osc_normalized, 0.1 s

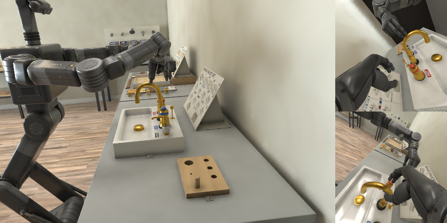R 527 -61 291, -20 18 -96, 10 98 16, 40, tips 15 19 124, 24 74 125, 7 74 125, -10 40 66, -22 40 59. L 620 125 252, 5 -34 -94, -16 93 -34, 29, tips 15 -25 125, 23 -69 125, 7 -69 125, -10 -40 66, -21 -39 60. Base. Camera 506 -1207 519, 7 94 -33, 99 -10 -6

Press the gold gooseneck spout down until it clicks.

[-0.025, 0.008, 0.007, -0.055, -0.073, 0.028, 0.17, 0.000, 0.000, 0.000, 0.000, 0.000, 0.000, 0.000, 0.000, 0.000, 0.000, 0.000, 0.000, 0.000, 0.000, 0.000, 0.000, 0.000, 0.000, 0.000, 0.000, 0.000, 0.40, 0.000, 0.000, 0.000, 0.000, 0.000, 0.000, 0.000, 0.000, 0.000, 0.000, 0.000, 0.000, 0.000, 0.000, 0.000, 0.000, 0.000, 0.000]
